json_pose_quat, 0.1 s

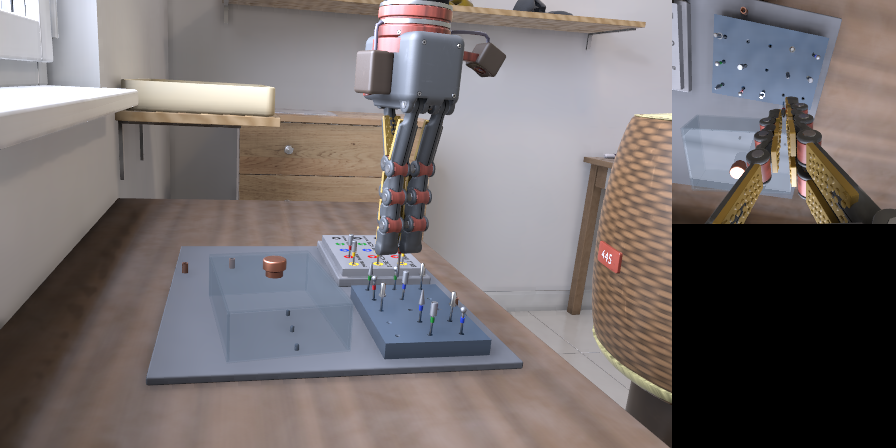R 502 207 117, 1 1 -100, -44 90 0, 4. Camera 546 726 251, 2 -97 -24, -100 -4 6
{"arm": {"position": [0.502, 0.207, 0.117], "rotation": [0.005, -0.225, 0.974, 0.002], "gripper": 0.004}}

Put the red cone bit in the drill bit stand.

{"arm": {"position": [0.507, 0.153, 0.119], "rotation": [-0.001, -0.224, 0.975, 0.001], "gripper": 0.000}}
